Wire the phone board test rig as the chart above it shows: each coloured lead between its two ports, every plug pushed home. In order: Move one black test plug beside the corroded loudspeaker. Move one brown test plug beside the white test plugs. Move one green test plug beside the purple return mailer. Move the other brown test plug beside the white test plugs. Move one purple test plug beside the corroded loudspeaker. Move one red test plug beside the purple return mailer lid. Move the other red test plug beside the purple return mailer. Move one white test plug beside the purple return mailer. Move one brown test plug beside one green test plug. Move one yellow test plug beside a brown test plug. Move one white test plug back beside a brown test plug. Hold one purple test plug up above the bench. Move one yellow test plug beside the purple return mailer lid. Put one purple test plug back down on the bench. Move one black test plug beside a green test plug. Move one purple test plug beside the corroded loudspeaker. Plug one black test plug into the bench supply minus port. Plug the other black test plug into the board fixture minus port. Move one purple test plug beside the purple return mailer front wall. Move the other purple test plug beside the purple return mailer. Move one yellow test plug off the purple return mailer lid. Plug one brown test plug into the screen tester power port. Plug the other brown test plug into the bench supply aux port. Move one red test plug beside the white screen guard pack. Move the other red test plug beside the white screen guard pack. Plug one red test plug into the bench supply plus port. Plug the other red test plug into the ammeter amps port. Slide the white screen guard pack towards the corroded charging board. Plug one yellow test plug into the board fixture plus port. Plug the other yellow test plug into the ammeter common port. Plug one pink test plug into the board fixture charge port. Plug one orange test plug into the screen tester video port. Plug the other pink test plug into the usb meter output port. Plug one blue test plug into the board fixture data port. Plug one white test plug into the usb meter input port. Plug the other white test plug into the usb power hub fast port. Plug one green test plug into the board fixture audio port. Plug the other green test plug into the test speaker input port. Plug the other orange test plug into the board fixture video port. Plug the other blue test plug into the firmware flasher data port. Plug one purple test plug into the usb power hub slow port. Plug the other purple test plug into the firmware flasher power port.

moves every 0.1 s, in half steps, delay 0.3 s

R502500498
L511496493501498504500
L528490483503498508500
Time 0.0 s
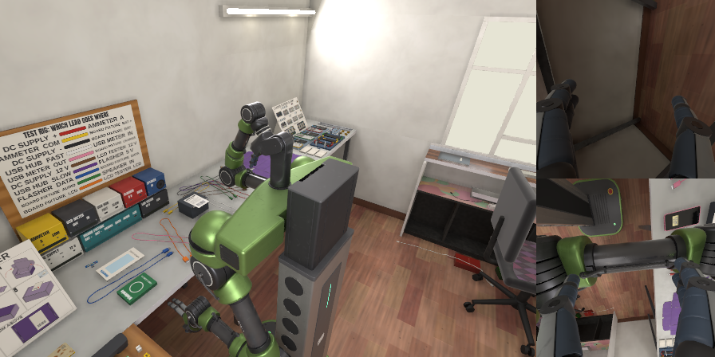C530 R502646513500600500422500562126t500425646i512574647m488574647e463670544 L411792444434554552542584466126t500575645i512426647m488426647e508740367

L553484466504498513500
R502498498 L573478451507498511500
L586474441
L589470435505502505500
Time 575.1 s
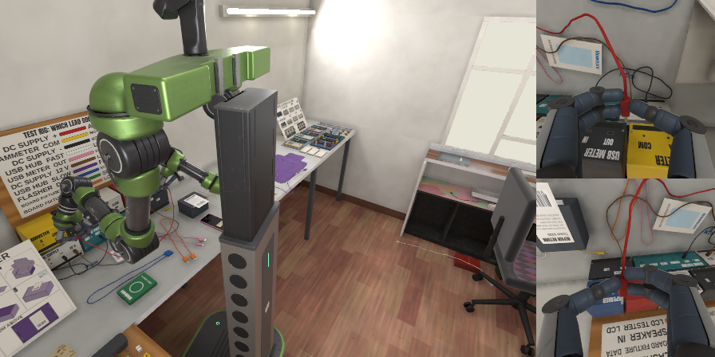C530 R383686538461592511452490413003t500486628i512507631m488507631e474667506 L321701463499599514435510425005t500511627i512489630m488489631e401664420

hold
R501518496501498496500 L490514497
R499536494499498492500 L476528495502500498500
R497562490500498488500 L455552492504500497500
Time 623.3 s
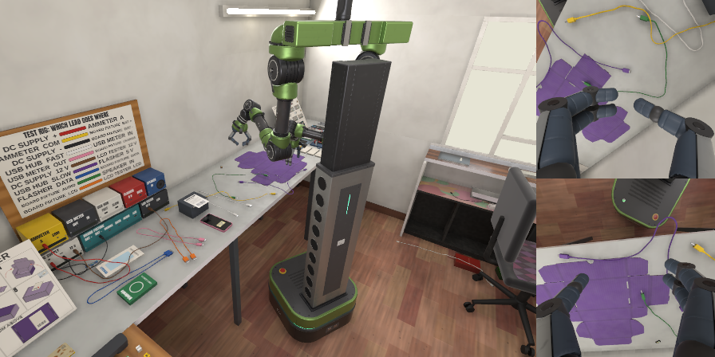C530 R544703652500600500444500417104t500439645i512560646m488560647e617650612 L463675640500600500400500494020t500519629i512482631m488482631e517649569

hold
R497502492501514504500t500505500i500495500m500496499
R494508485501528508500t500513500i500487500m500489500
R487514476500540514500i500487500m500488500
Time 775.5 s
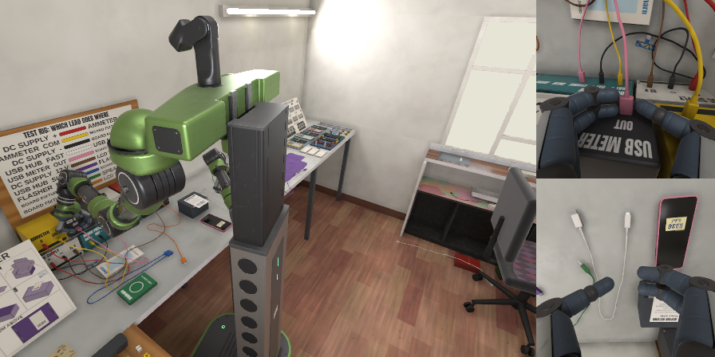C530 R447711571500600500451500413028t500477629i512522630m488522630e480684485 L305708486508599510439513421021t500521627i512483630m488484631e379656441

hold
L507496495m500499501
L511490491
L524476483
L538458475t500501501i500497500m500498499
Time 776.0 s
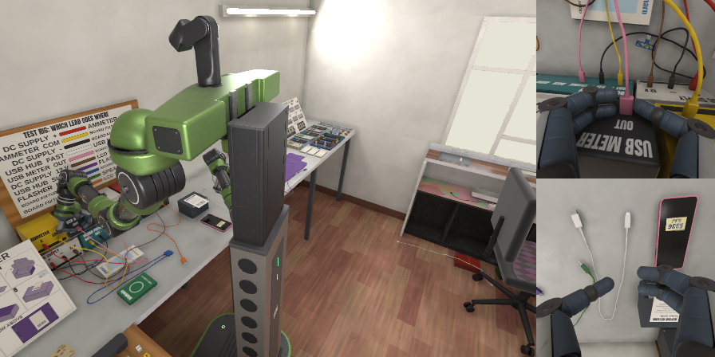C530 R447711571500600500451500413028t500477629i512522630m488522630e480684485 L305708486507599510439513421020t500519627i512482630m488481631e380656441

L563452468500506500500t500502502
L589456469500520500500m500499499
L616480479500540502500t500502501
L636510495500560502500
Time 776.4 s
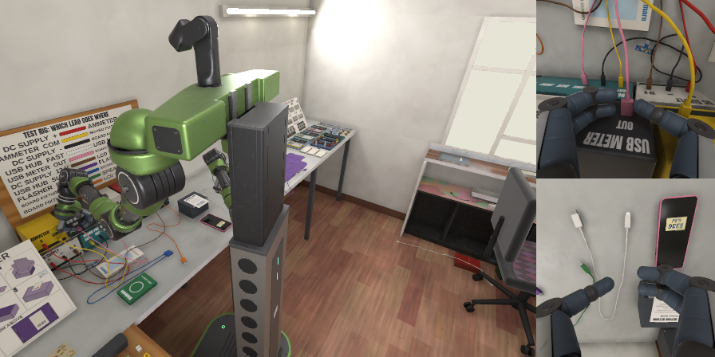C530 R447711571500600500451500413028t500477629i512522630m488522630e480684485 L308705484507599510440513421021t500519627i512482630m488480632e382659439

L650538507498574504500
L655552516499582504500
L657558518501586506500
L657558518501586506500
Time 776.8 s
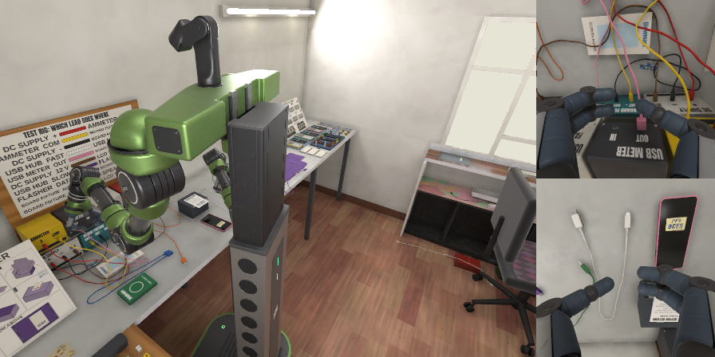C530 R447711571500600500451500413028t500477629i512522630m488522630e480684485 L324701481508599509427512433025t500521629i512480631m488479631e394670433

L657558516503588504500
L657558516503586504500
L657558516506586503500t500500501
L657558518506586503500
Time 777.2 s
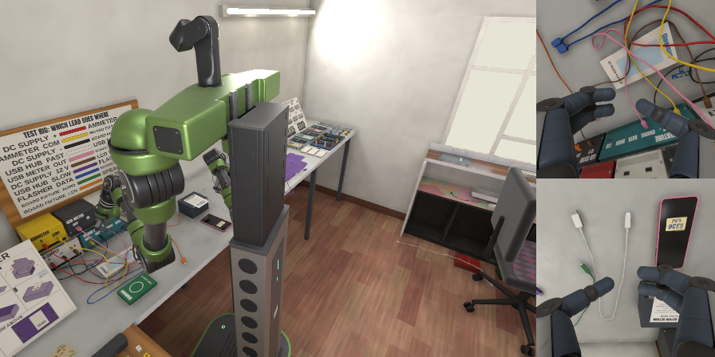C530 R447711571500600500451500413028t500477629i512522630m488522630e480684486 L349710484508600505404509474025t500521629i512479631m488479631e414681423

L649558517506582503500
L637554516506576501500
L612552510506562501500
L582548508504544499500
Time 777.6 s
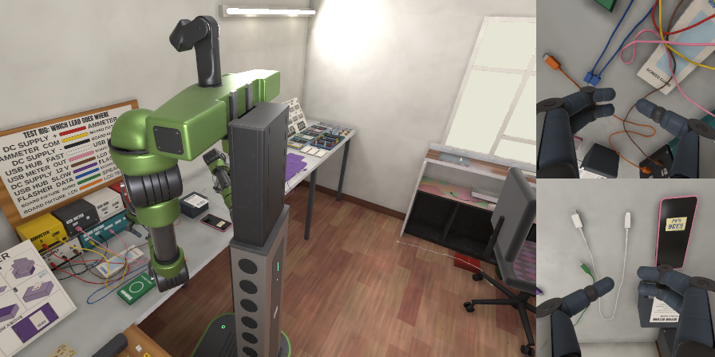C530 R447711571500600500451500413028t500477629i512522630m488522630e480684486 L374719487507600503403506522025t500521630i512479631m488479631e428685409

L550538504504526499500
hold
L510510499
hold
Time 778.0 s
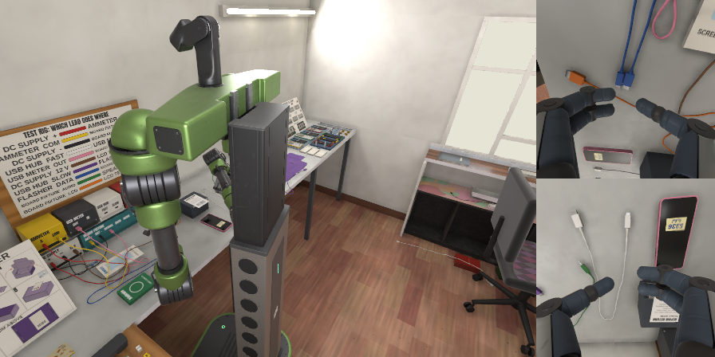C530 R447711571500600500451500413028t500477629i512522630m488522630e480684486 L394728489506600502418504557025t500521630i512479631m488479631e434686398

hold
L500500498500500500500
hold
hold
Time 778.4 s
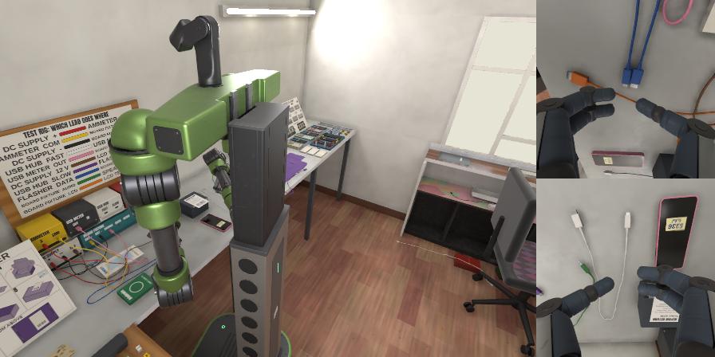C530 R447711571500600500451500413028t500477629i512522630m488522630e480684486 L397731490507600503421504561025t500521630i512479631m488479631e434686396

hold
L508504503495502493500t500499500
L513512508488504484500i500501500m500501500
L519522512481506477500
L520528515479508473500
L517532510482506480500
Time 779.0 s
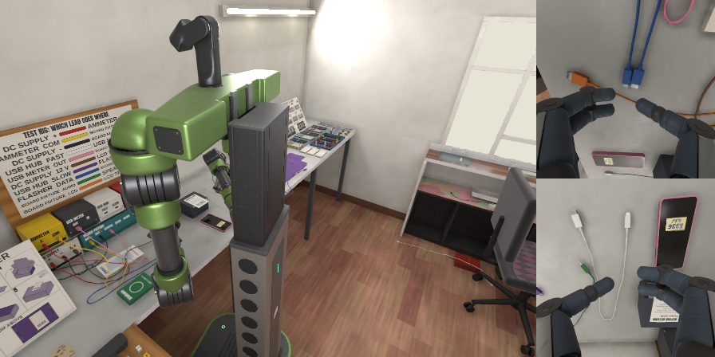C530 R447711571500600500451500413028t500477629i512522630m488522630e480684486 L397731490509600502421506561025t500521630i512479631m488479631e434686397

L511534505490504487500
L504534501
L501532494
L492522487502500500500
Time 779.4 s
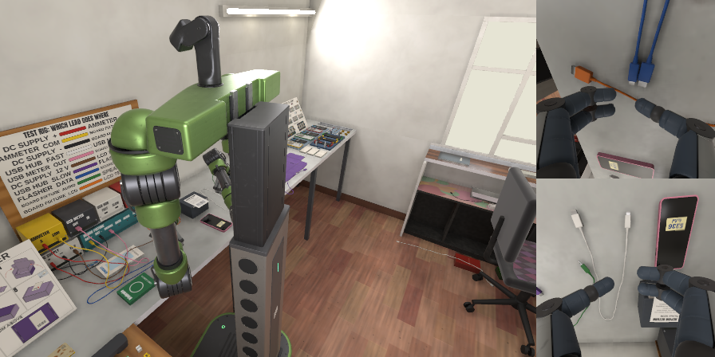C530 R447711571500600500451500413028t500477629i512522630m488522630e480684486 L400736492522597491425523563023t500520630i512480630m488480631e431686405

L487512478502500502500
L481504473503500504500
L480502471505500507500
L480502471507500509500
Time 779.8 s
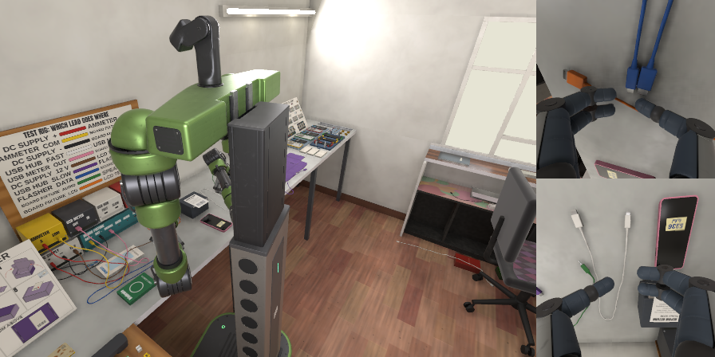C530 R447711571500600500451500413028t500477629i512522630m488522630e480684486 L400741491523597489426525563023t500520630i512480630m488480631e431686405

L481502473510500513500
L483504476514500516500
L485504478516500518500
L492508485512500516500
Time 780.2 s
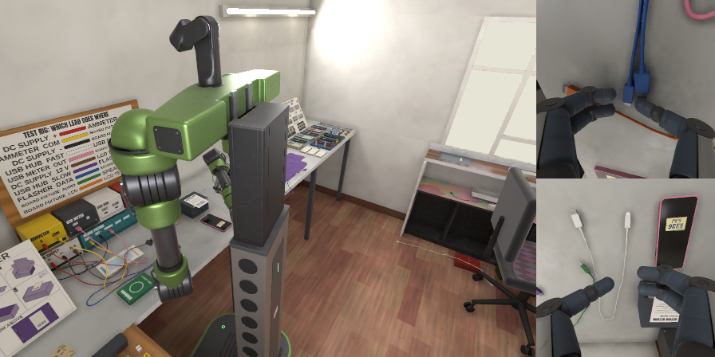C530 R447711571500600500451500413028t500477629i512522630m488522630e480684486 L397742487520598492425520563023t500520630i512480630m488480631e432686401

L499510494509500511500
L504514502507500507500t500501500
L506516503505500505500t500501500
L508516503t500502501
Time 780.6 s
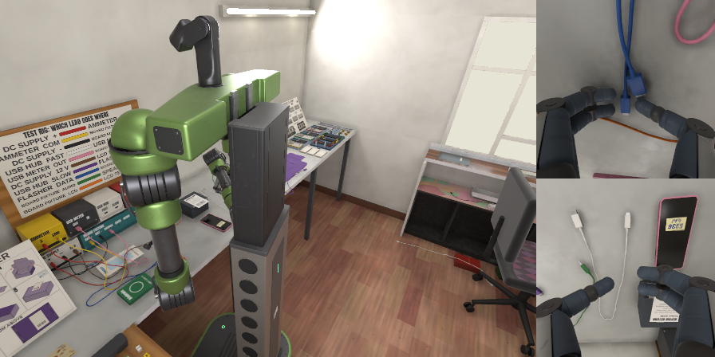C530 R447711571500600500451500413028t500477629i512522630m488522630e480684486 L394742484511599500424508564023t500520630i512480630m488480631e435686394

Lt500503502
Lt500504503
hold
Lt500505504
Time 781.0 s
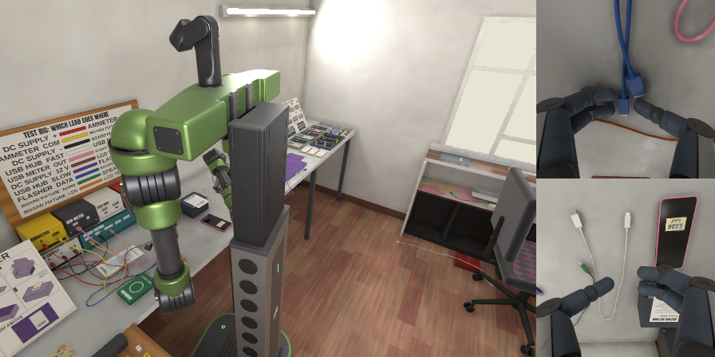C530 R447711571500600500451500413028t500477629i512522630m488522630e480684486 L394743485507600503424503564021t500518627i512481630m488480631e436686392

hold
Lt500499503i500504501m500505500
Lt500498503
Li500504501m500505500
Lt500498502i500504501m500505500
Lt500497502i500505500m500505500
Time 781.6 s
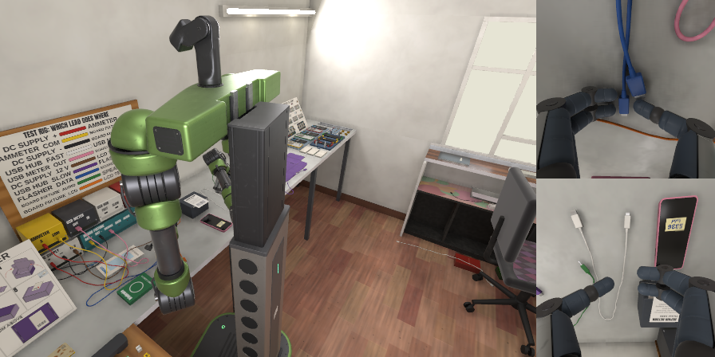C530 R447711571500600500451500413028t500477629i512522630m488522630e480684486 L394743485507600504424503564018t500518627i512482630m488482631e436686392

Lm500505500
L505512495t500503502i500499501m500505500
L505512495t500501501i500501500m500501499
Lt500497499i500503498m500503497
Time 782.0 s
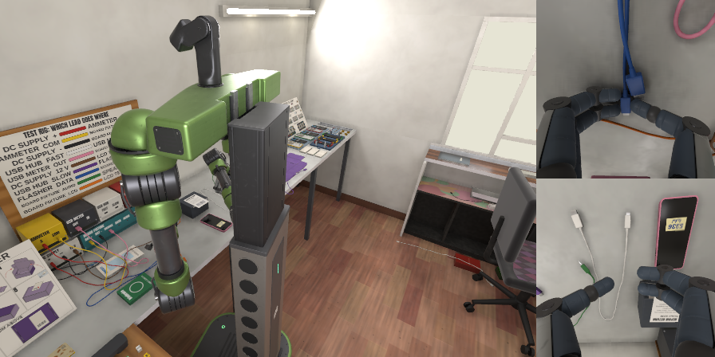C530 R447711571500600500451500413028t500477629i512522630m488522630e480684486 L394743485507600503424503565010t500514628i512486630m488488631e436686392

Lt500494498i500505498m500504497
Lm500505497
hold
hold
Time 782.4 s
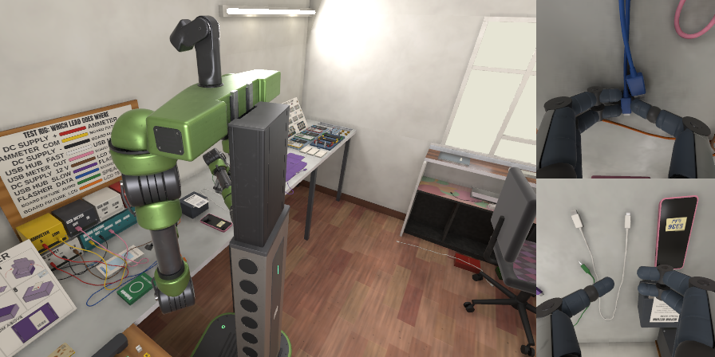C530 R447711571500600500451500413028t500477629i512522630m488522630e480684486 L394743485507600503424503565009t500514627i512487630m488489630e436686392

hold
Lt500497499i500503499m500502499
Lt500499500i500501500m500501500
Lt500502500i500498500m500498500
Lt500503500i500497500m500497500
Lt500504501i500496501m500496500
Li500496501
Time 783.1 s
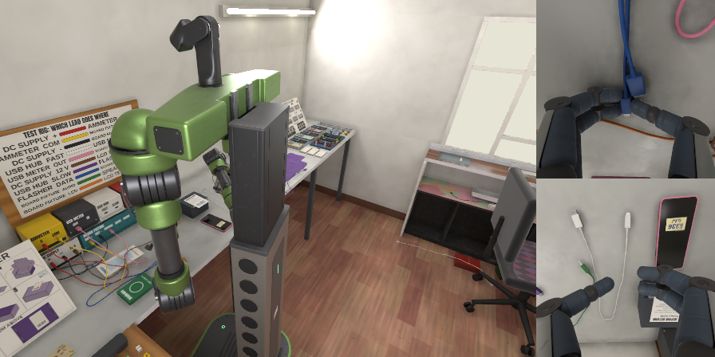C530 R447711571500600500451500413028t500477629i512522630m488522630e480684486 L394744485507600503424503565008t500513626i512487629m488489630e436686392

Lt500504502i500496502
Lt500505502i500495502m500497501
L502504496
L502500496t500505503i500495502
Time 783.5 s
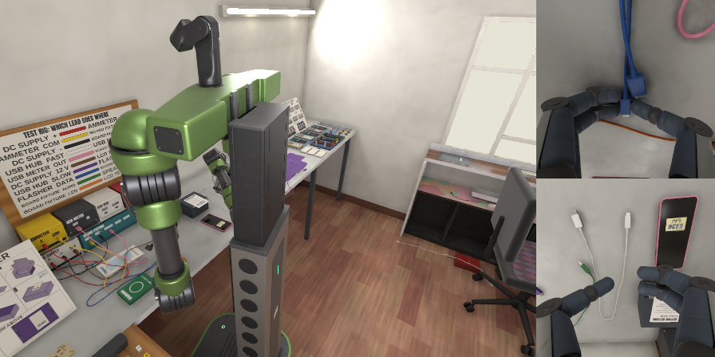C530 R447711571500600500451500413028t500477629i512522630m488522630e480684486 L395744485507600503424504565012t500515625i512486628m488486630e436686392

L500498498t500505503
L500496498500500500500i500496502
Lt500504503m500501500
Li500500501
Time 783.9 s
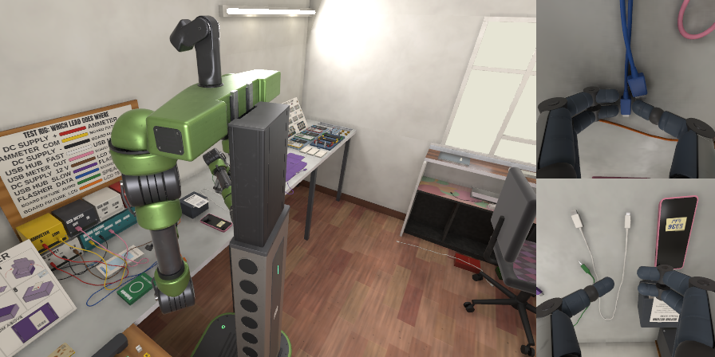C530 R447711571500600500451500413028t500477629i512522630m488522630e480684486 L395744485507600503424504565016t500517626i512483629m488484630e436686392

L498500500500498500500i500502500
L492500499500492500500i500503499
L490504499500490500500t500501501
L492510499
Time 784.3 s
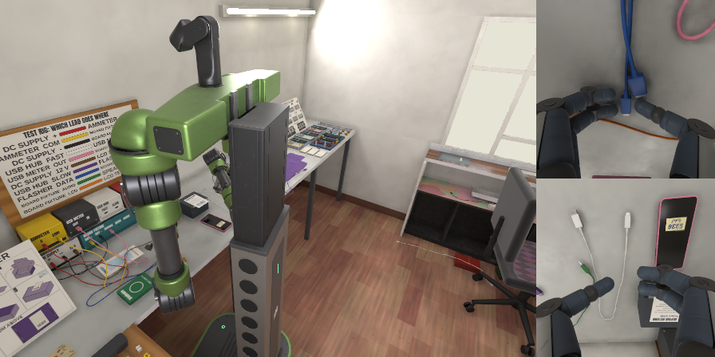C530 R447711571500600500451500413028t500477629i512522630m488522630e480684486 L395743485507600503424504565021t500520628i512480630m488484630e436686392

L496514499t500501500
L500512498t500501500
hold
hold
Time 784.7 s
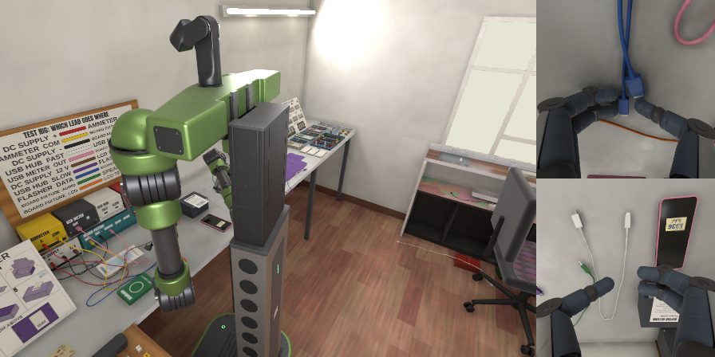C530 R447711571500600500451500413028t500477629i512522630m488522630e480684486 L393743485507600504421503561019t500519628i512482630m488485630e436686392

Lt500501504i500502502m500504500
Lt500500504i500503502
Lt500499504m500505501
L503510494498500498500t500498502i500504501m500505500
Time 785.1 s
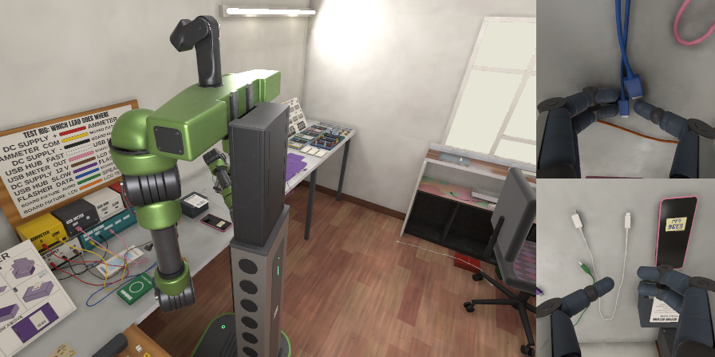C530 R447711571500600500451500413028t500477629i512522630m488522630e480684486 L393744485507600504421503561017t500518626i512483629m488485630e436686393

L503512494t500498502i500504501m500505500
Lt500497502i500505501m500505500
Lt500503502i500505501m500500499
Lt500500501i500501500m500502499
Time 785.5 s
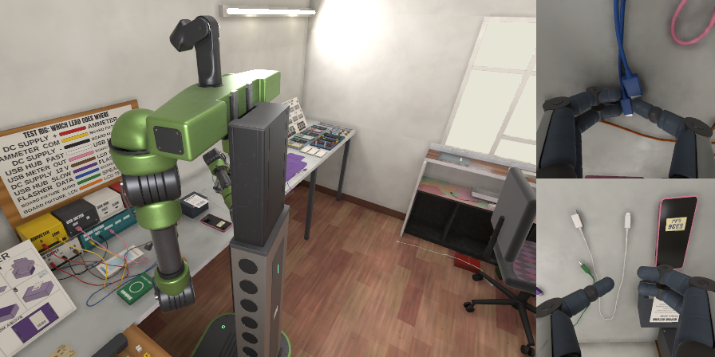C530 R447711571500600500451500413028t500477629i512522630m488522630e480684486 L393743486506600504421503561011t500516628i512486630m488490631e436686393

Lt500496499i500503498m500505497
Lt500493497i500505497m500507496
Lt500492497m500507496
hold
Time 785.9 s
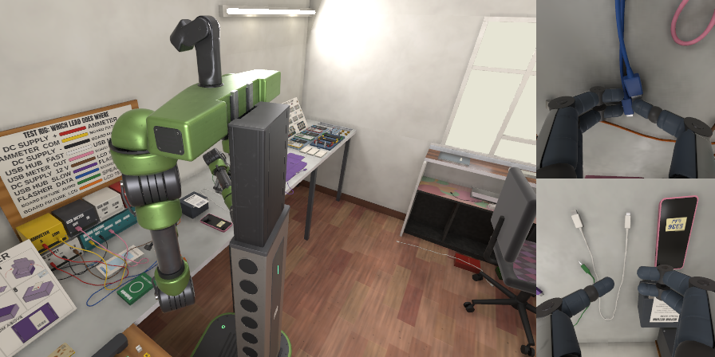C530 R447711571500600500451500413028t500477629i512522630m488522630e480684486 L393743485506600504421503561009t500516628i512489630m488491631e436686393

Lt500494498
hold
hold
R506494513 L504502497
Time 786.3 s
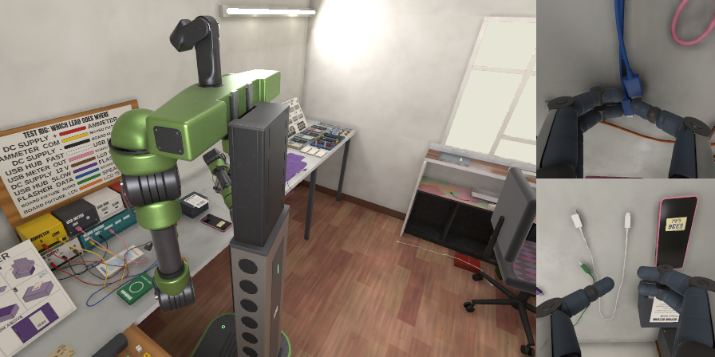C530 R447711571500600500451500413028t500477629i512522630m488522630e480684486 L393743485507600503421503561007t500514626i512490629m488492630e436686393

R512486530500502500500 L508492499
R521476553500506500500 L517484508
R529470570500508500500 L528478518
R534466581500508500500 L542476532t500496500i500503499m500505498
R536466583500508498500 L555478539t500496499
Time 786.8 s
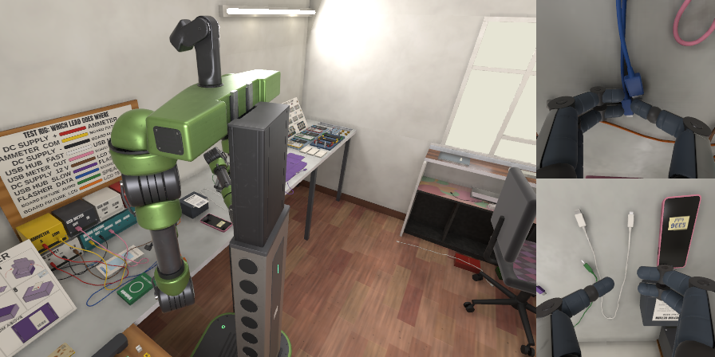C530 R448710573500600500451500413028t500477629i512522630m488522630e479684487 L393743485507600503421504561007t500515627i512490630m488492630e436686393

R531468571502508498500 L565476547
R525476554 L568470551500498500500m500506497
R516484530502504500500 L567456557500494500500
L565442563500492498500
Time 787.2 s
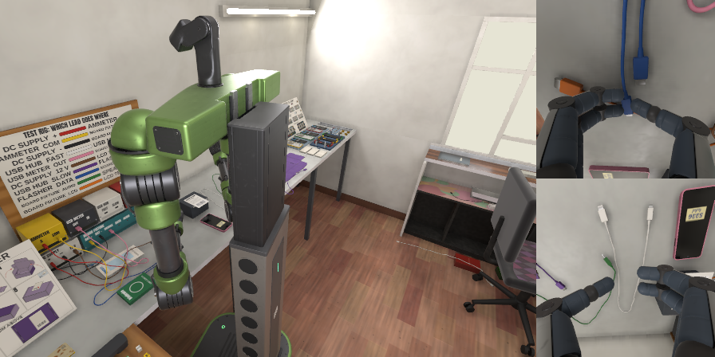C530 R453705586500600500446499416028t500477629i512522630m488522630e472686497 L400740490507600503421504561007t500515628i512490630m488491631e435686395

L562428568500488498500
L560420570500486498500
L555412572500484500500
L549406571502484500500
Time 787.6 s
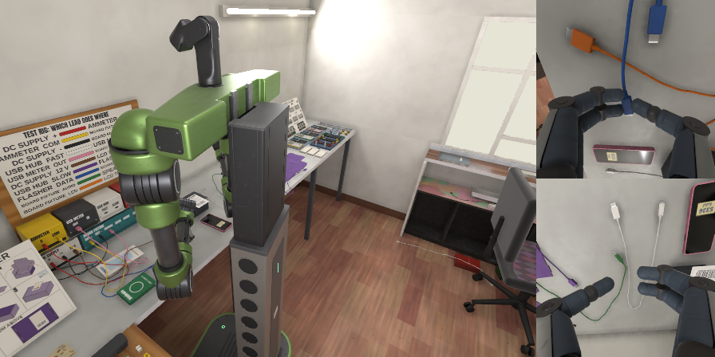C530 R456702592500600500444500417028t500477629i512522630m488522630e470686504 L411732500507600503419504559007t500515628i512490630m488491631e433686402

R500498498 L542398568502482498500
L536392565504480499500
L529384560504478499500
L523378559504478499500
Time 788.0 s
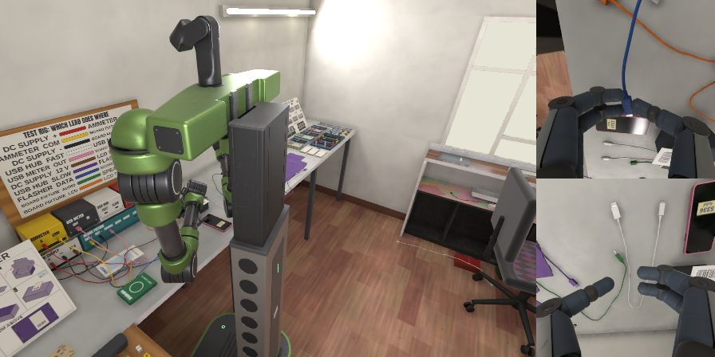C530 R456702592500600500444500417028t500477629i512522630m488522630e470686504 L419718512507600504414504551007t500515628i512490630m488492631e433684415

L515372554506476499500
L511370554506476497500
L510374550506476499500
L508382547506478499500
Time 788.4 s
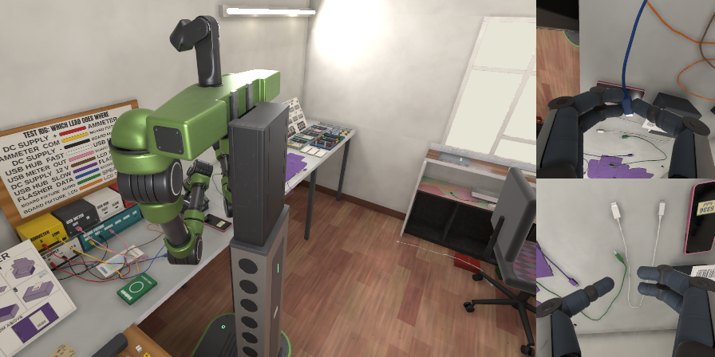C530 R456702592500600500444500417028t500477629i512522630m488522630e470686504 L423702521507600507409503542007t500515628i512490630m488491631e434680430

L507402537504482499500
L505426527504486499500
L504456515502492500500
hold
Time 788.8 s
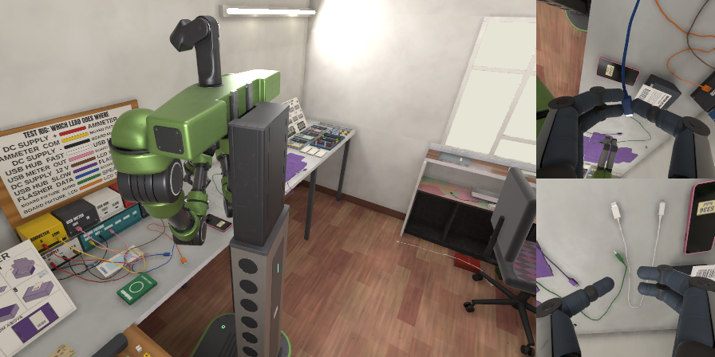C530 R456702592500600500444500417028t500477629i512522630m488522630e470686504 L425680531506599512404503528007t500515628i512490630m488492631e435673446

hold
L500496498
hold
hold
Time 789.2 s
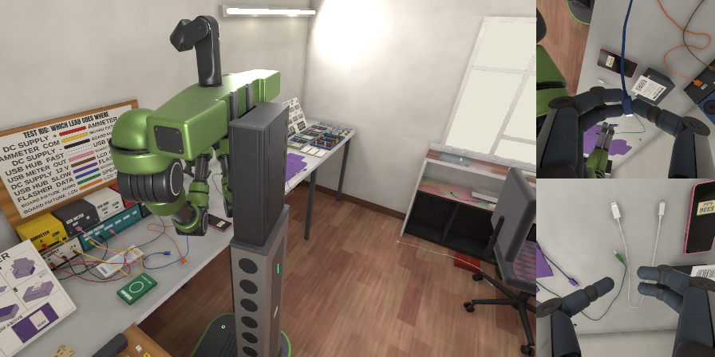C530 R456702592500600500444500417028t500477629i512522630m488522630e470686504 L425673534506599513403503524007t500515628i512490630m488492631e436668453

hold
hold
hold
hold
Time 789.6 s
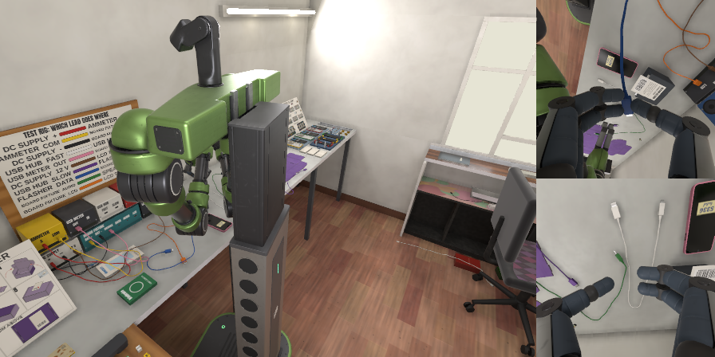C530 R456702592500600500444500417028t500477629i512522630m488522630e470686504 L425673534506599513403503524007t500515628i512490630m488492631e436668453

hold
hold
hold
hold
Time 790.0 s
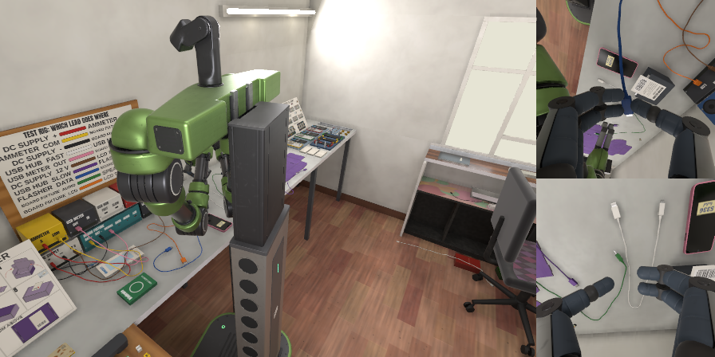C530 R456702592500600500444500417028t500477629i512522630m488522630e470686504 L425673534506599514403503524007t500515628i512490630m488492631e436668453

hold
hold
hold
hold
